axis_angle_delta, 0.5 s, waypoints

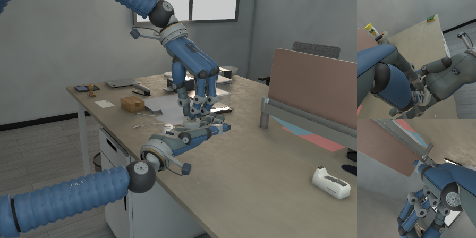R 834 338 350, 16 53 83, 26 79 -55, 46, tips 92 165 119, 46 229 155, 8 246 162, -31 230 156. L 802 355 288, 1 -2 -100, -92 40 -2, 4, tips 27 -60 198, 41 -87 199, 11 -92 200, -18 -66 100. Camera 968 -557 625, -21 91 -37, 97 23 2

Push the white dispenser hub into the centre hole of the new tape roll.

right position: 0.0 0.1 0.3; rotation: 0.12 0.98 0.15 1.1; gripper: 4.4; thumb: 0.0 0.0 0.0; index: 0.0 0.0 0.0; middle: 0.0 -0.3 0.3; ring: 0.0 0.0 0.0
left position: -0.1 0.1 -0.6; rotation: 0.04 0.99 -0.14 1.1; gripper: 0.0; thumb: 0.1 -0.4 -0.2; index: 0.0 0.0 0.0; middle: 0.0 0.4 -0.1; ring: 0.0 0.0 0.1
